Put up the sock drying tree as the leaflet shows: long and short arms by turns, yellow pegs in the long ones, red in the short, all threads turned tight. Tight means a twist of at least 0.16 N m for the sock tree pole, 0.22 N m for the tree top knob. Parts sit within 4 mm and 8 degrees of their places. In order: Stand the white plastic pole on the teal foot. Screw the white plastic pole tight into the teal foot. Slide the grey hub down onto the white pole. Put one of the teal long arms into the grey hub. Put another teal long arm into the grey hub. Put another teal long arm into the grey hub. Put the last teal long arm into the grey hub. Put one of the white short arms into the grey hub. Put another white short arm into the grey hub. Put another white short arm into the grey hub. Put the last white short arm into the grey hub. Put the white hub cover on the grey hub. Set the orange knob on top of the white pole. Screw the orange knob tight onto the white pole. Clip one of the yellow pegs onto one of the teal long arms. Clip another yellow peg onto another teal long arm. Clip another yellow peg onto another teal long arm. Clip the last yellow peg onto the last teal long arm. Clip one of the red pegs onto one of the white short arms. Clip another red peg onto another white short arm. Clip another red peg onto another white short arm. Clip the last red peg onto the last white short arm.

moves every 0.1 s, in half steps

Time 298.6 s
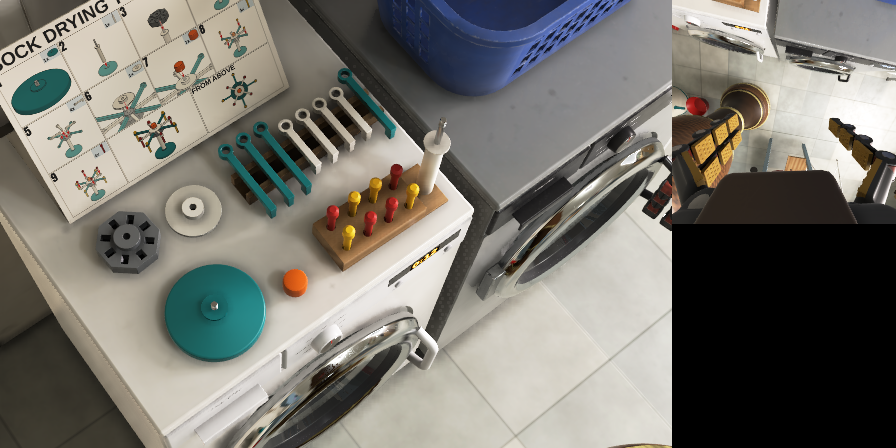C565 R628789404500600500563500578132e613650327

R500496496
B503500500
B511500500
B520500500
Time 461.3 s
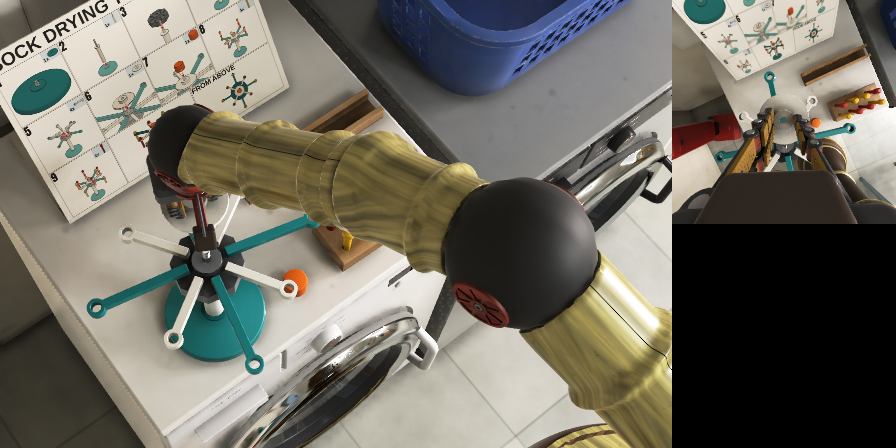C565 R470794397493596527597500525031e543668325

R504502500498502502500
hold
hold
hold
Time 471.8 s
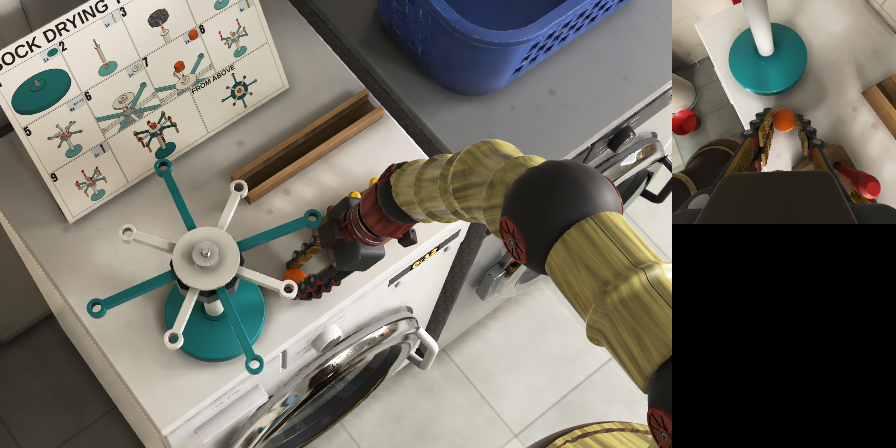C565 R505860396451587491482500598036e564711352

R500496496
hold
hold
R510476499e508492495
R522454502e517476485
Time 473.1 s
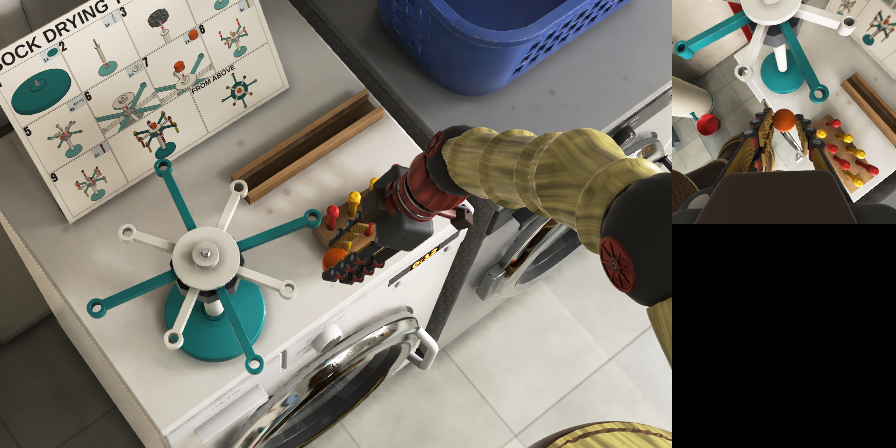C565 R518818387456589493496506600036e576679332

R462394467506494494500
R430410493516476499500
R401428507514462503500
R385440510510452505500
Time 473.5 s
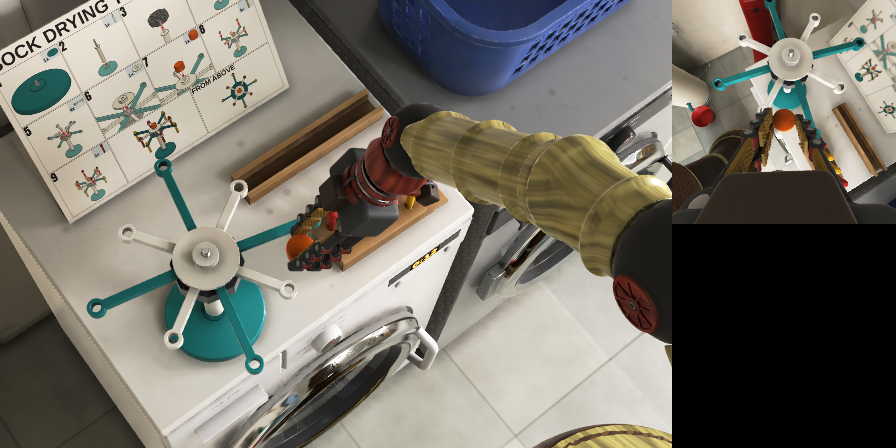C565 R503801385458590493478497597036e574669323

R377450503500448506500
R380456497491450507500
R398470493489458509500
R422484492491466509500
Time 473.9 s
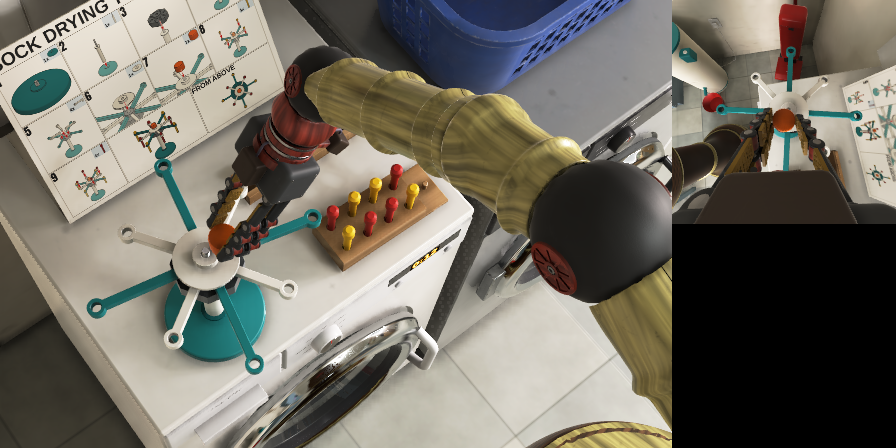C565 R479794385460588475447500585036e561674332

R454500493493480508500
R478506496496492506500
R496506496498498504500
hold
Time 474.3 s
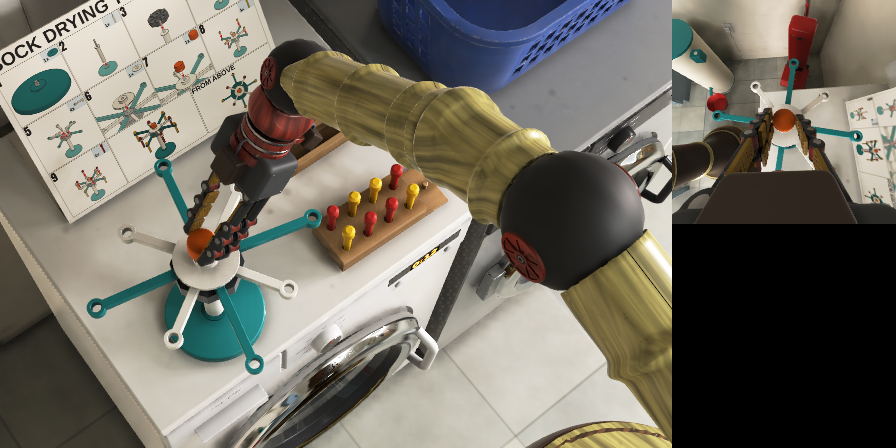C565 R474796384460586470441500581036e557678336

hold
hold
R500498500
hold
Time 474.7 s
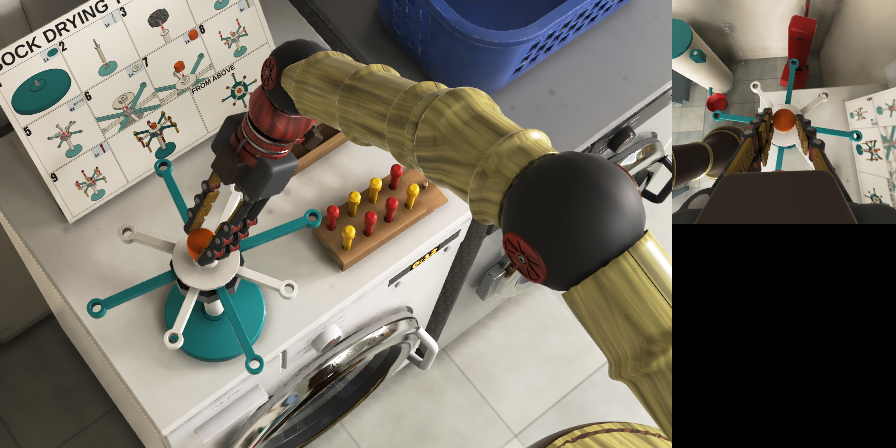C565 R474796385459586470441500581036e556678336

hold
R502496500
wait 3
R502498498
R504502498
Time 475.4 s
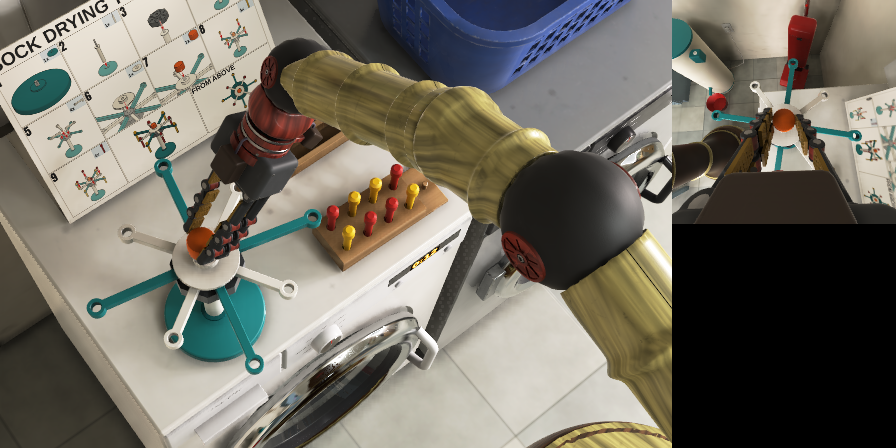C565 R474796385459586470441500581036e556678336

R504504498
R504504498498500500500
R504502498
R504504498
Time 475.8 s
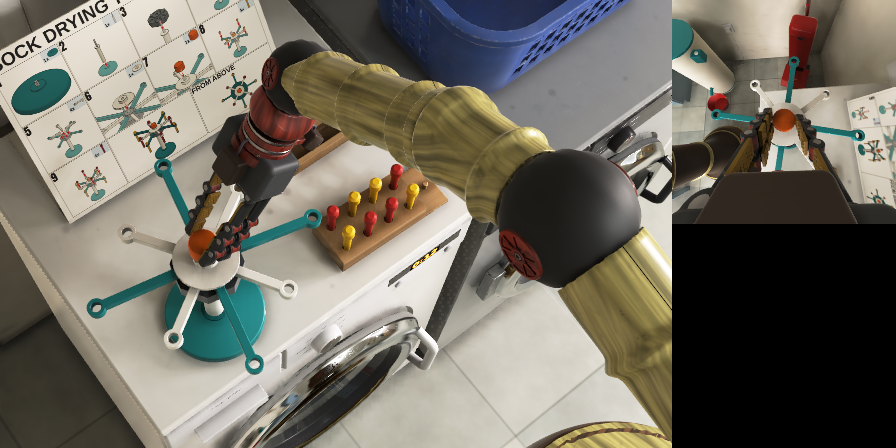C565 R475797385460586470441501581036e556679337

R502506498
R502508498
R502508498
R502496498
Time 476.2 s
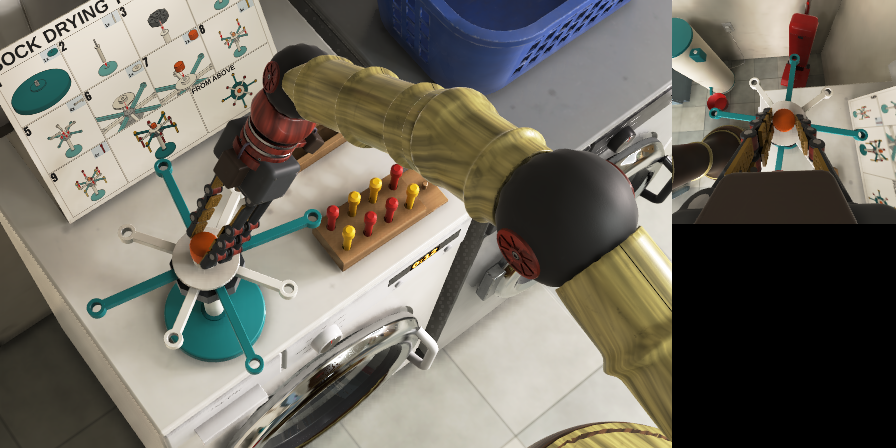C565 R475800385460586470441501581036e556680337

R500490498
hold
hold
hold
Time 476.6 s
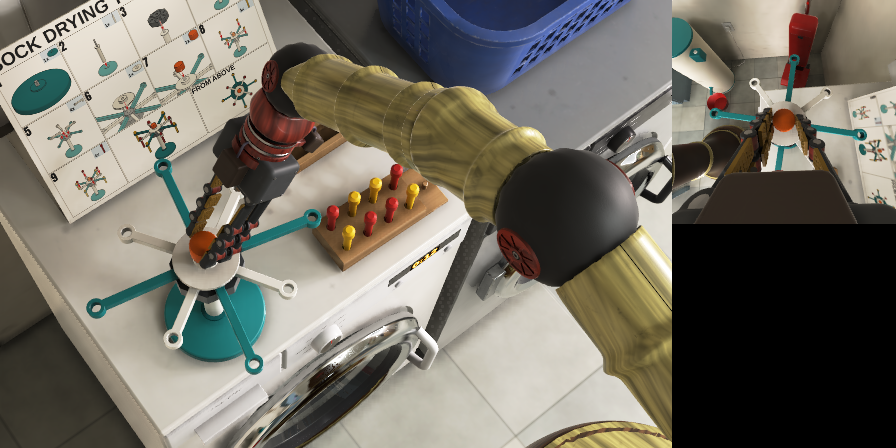C565 R475798385460586470441501581036e556679337

hold
hold
R502494498
R502492498
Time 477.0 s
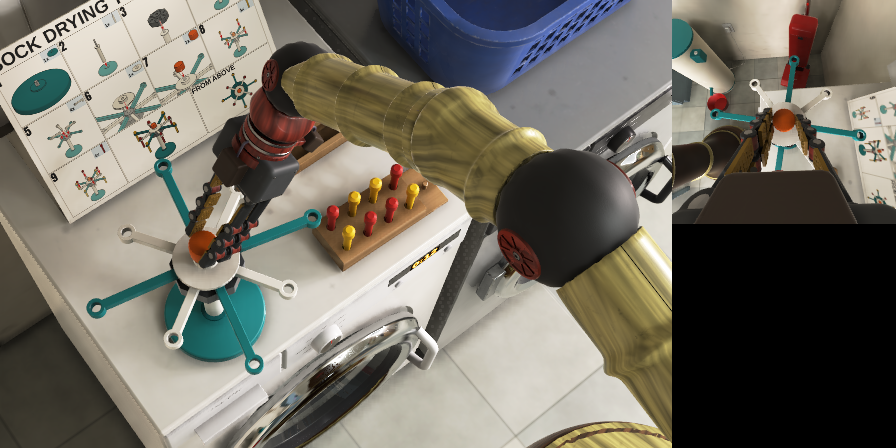C565 R475798385460586470441501581036e556679337

R502496498
R502504496
R502506498
R502506498
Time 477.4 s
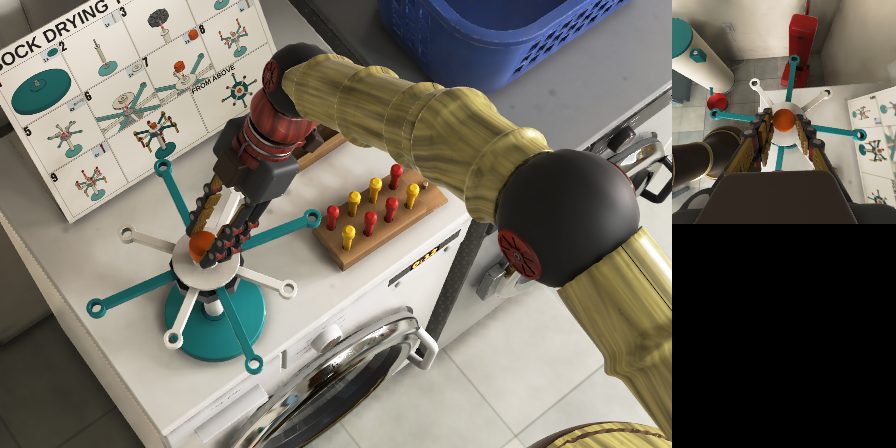C565 R475799385460586470441501581036e556679337

R502496498
R500492498
hold
hold
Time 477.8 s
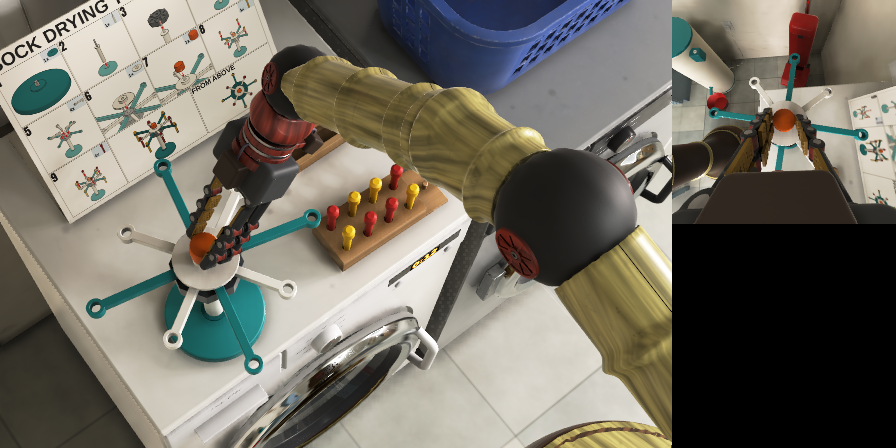C565 R475799385460586470441501581036e556680337

hold
hold
R502498498498500500514
hold
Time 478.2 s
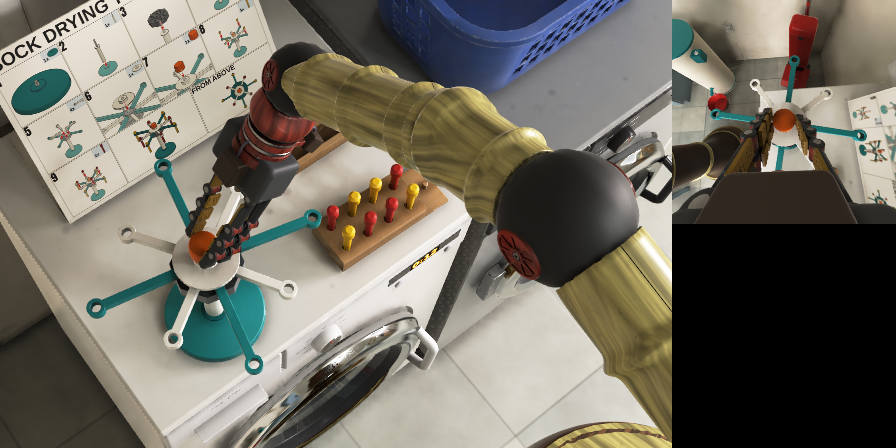C565 R475798385460586469441502581036e556679337

R502498498
hold
hold
hold
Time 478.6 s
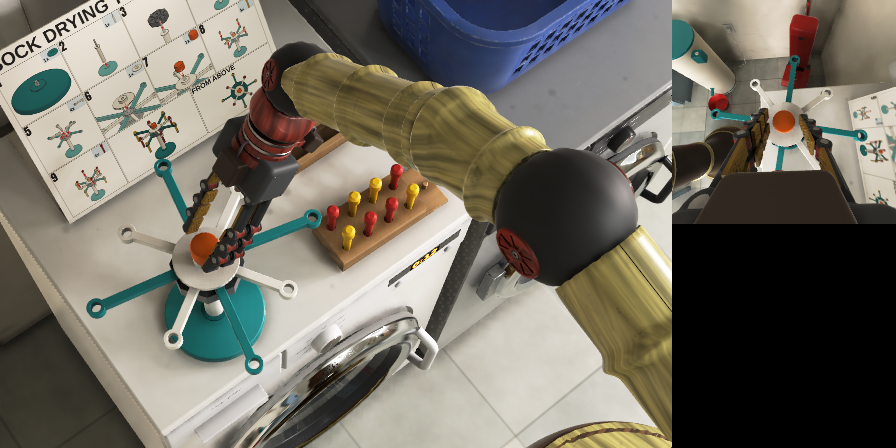C565 R475798385460586469441502581050e556679337

hold
hold
R502498498502500498500
R500498498509500493500
R500500496511500485500
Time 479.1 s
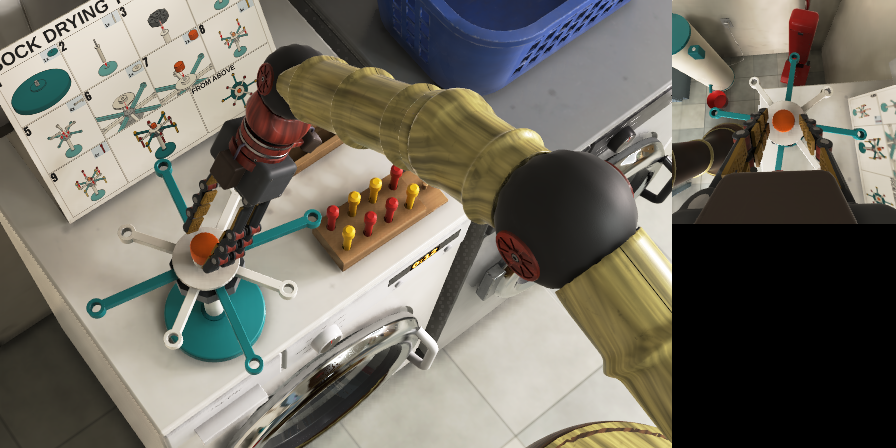C565 R475799385463588472441501581050e555679336

R498500496513500483500
R498500496513500483500
R498500496513498483500
R500500496513500481500
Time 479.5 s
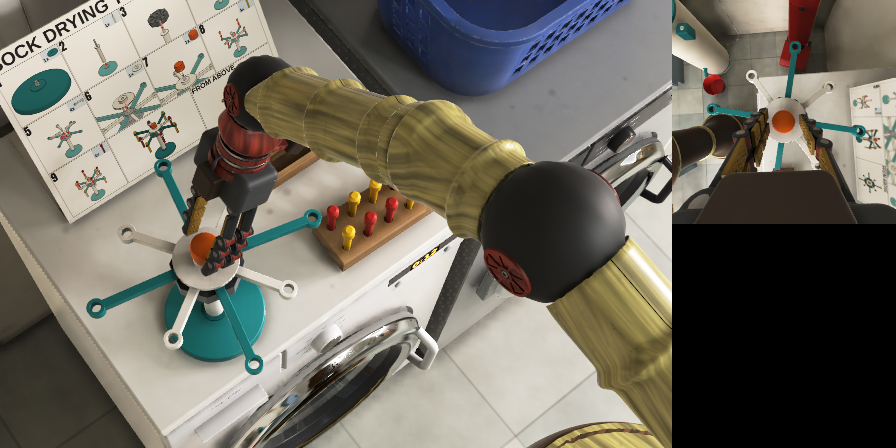C565 R474800384475595480441501581050e552677333

R500502496515500481500
R500500498515500483500
R500500496513500483500
R500500498513500483500
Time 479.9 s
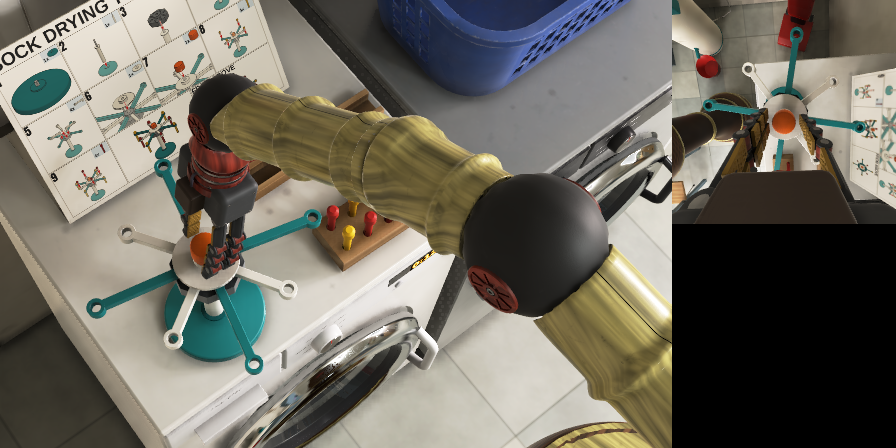C565 R473800384485598489441500581050e548676330

R500500498513500483500
R500500498513500483500
R502500496511500485500
R502498496509500489500
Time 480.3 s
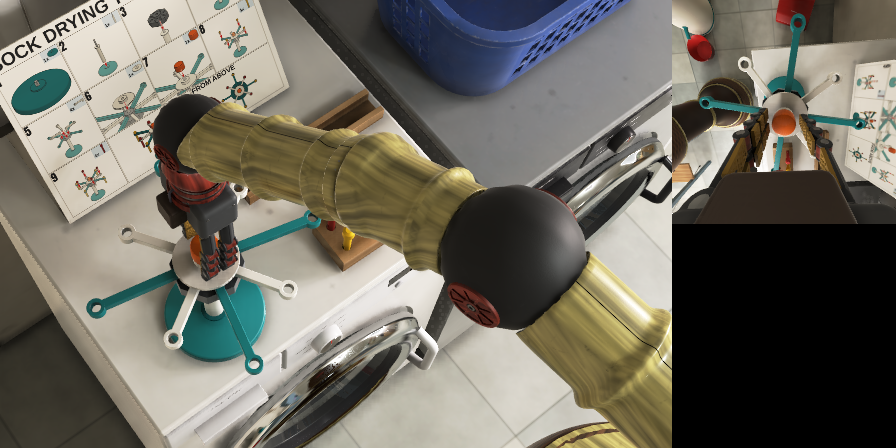C565 R473801383498600499441500581050e544676328

hold
R502496500
R504498500500500500500
hold
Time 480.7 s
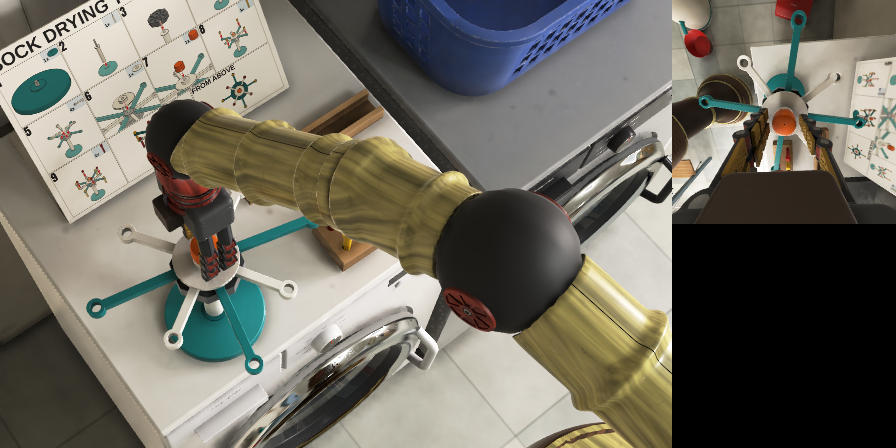C565 R473801383500600500441500581050e543677327

R502496500500500500494
R502496500
hold
hold
